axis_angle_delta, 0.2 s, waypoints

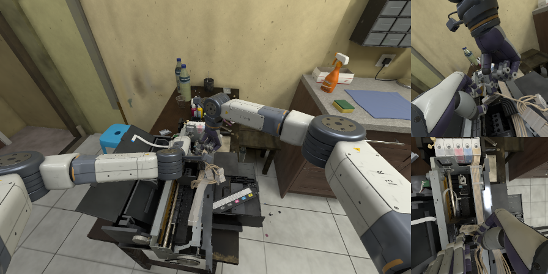R 596 32 941, -43 56 -71, 50 -50 -70, 0, tips 16 40 125, 16 53 126, 6 45 63, -11 43 56, -22 42 51. L 585 71 944, 34 -10 -93, -94 -5 -34, 15, tips 14 -26 125, 15 -68 126, 6 -44 74, -10 -40 66, -21 -39 59. Base. Camera 133 1 1451, 74 1 -68, 1 -100 0

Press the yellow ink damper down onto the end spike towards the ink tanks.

right position: 0.0 0.0 0.0; thumb: 0.0 1.9 -0.7; index: 0.3 -1.9 -0.8; middle: 0.0 0.0 0.0; ring: 0.0 0.0 0.0; little: 0.1 0.0 0.0
left position: 0.7 -0.4 -0.9; rotation: -1.00 -0.01 0.00 1.0; gripper: 1.5; thumb: 0.1 -0.1 0.0; index: 0.0 0.1 0.0; middle: 0.0 0.0 0.0; ring: 0.0 -0.1 -0.1; little: 0.0 0.0 0.0
base: 0.0 0.0 0.0
